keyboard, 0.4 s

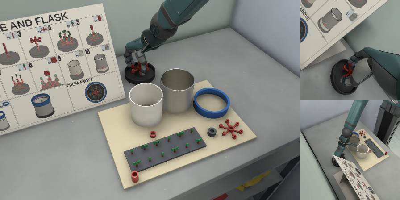R -51 529 678, -1 100 0, -66 -1 75, 53, tips 15 13 124, 21 81 125, 4 81 125. Base. Camera 573, 0 72 70, 100 1 0

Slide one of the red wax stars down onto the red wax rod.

> f6 x15
